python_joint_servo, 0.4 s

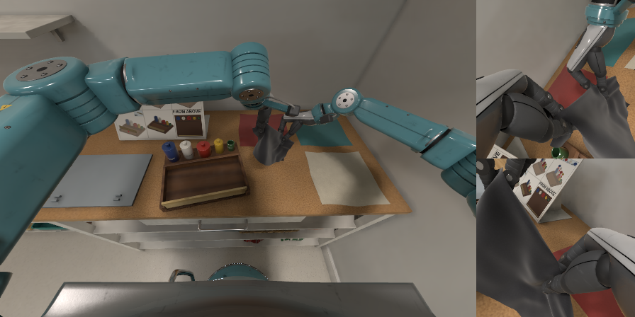R joints 76 45 -76 81 106 -52 -5, 548 -154 943, -28 35 -89, 78 62 0, 0, tips 15 42 126, 20 52 126, 2 46 125. L joints 99 9 -87 95 57 -79 70, 510 -68 1042, 1 -1 -100, -95 32 -2, 0, tips 18 -39 125, 23 -52 126, 5 -45 125. Torso joints 308. Base. Head 0 52. Camera 143 0 1357, 62 0 -79, 0 -100 0
right.servo_j([1.332, 0.786, -1.318, 1.421, 1.844, -0.913, -0.093])
right.gripper.move(0.000)
right.move_thumb(0.015, 0.042, 0.126)
right.move_index(0.020, 0.052, 0.126)
right.move_middle(0.002, 0.046, 0.125)
left.servo_j([1.736, 0.151, -1.524, 1.657, 0.998, -1.371, 1.228])
left.gripper.move(0.000)
left.move_thumb(0.018, -0.039, 0.125)
left.move_index(0.023, -0.052, 0.126)
left.move_middle(0.005, -0.045, 0.125)
torso.move(0.308)
base.move(0.000, 0.000, 0.000)
head.move(0.002, 0.907)

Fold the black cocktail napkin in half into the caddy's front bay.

right.servo_j([1.440, 0.864, -1.423, 1.649, 1.594, -0.862, 0.152])
right.move_thumb(0.017, 0.068, 0.115)
right.move_index(0.019, 0.034, 0.119)
right.move_middle(0.004, 0.040, 0.122)
left.servo_j([1.706, 0.194, -1.556, 1.749, 0.942, -1.449, 1.384])
left.move_thumb(0.017, -0.064, 0.115)
left.move_index(0.020, -0.037, 0.120)
left.move_middle(0.005, -0.039, 0.121)
torso.move(0.310)
head.move(0.000, 0.907)
